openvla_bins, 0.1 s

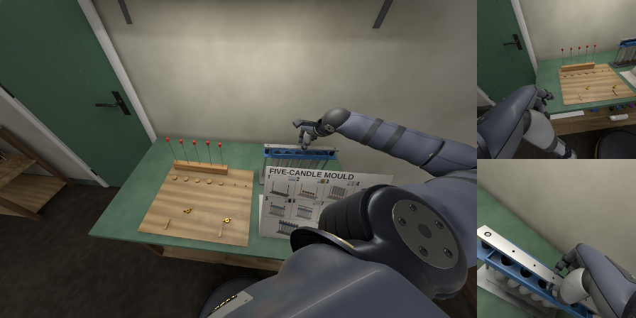R 272 -54 681, -2 70 71, 3 -71 70, 7, tips 17 31 124, 17 62 126, 7 45 62, -10 43 56, -22 42 51. L -480 235 270, 49 56 66, 9 73 -68, 72, tips 15 12 123, 16 -105 124, 6 -43 74, -10 -40 66, -22 -39 60. Base. Head -35 47. Camera 690, 0 -68 -73

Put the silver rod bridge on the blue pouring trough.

128 129 129 128 129 127 0 128 128 128 128 128 128 128 128 128 128 128 128 128 128 128 128 128 128 128 128 128 190 128 128 128 128 128 128 128 128 128 128 128 128 128 128 128 128 128 128 128 128
